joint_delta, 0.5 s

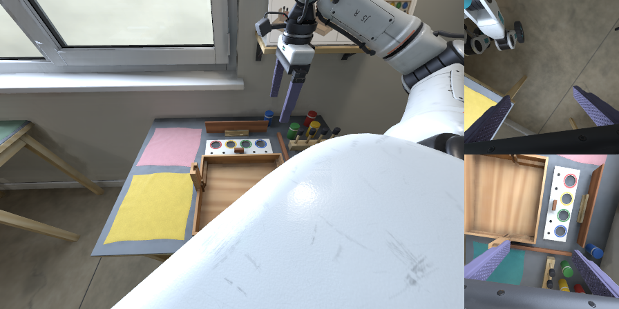R joints 108 86 -85 109 -81 111 -25, 349 -449 278, 0 0 -100, 77 -64 0, 128. L joints -9 110 21 121 112 -89 36, 341 371 262, 0 0 -100, 0 100 0, 128. Torso joints 345. Base. Head -42 50. Camera 127 -51 550, 48 -43 -77, -67 -74 0

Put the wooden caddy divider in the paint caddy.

R459453482523492437564500 B500500500
